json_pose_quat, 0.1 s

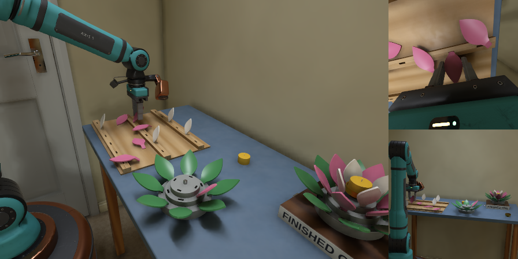R 570 55 48, -4 0 -100, 8 100 0, 38. Camera 204 -792 406, 56 71 -42, 79 -61 2
{"arm": {"position": [0.570, 0.055, 0.048], "rotation": [0.018, -0.039, -0.999, -0.001], "gripper": 0.038}}

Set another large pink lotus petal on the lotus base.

{"arm": {"position": [0.571, 0.055, 0.059], "gripper": 0.036}}
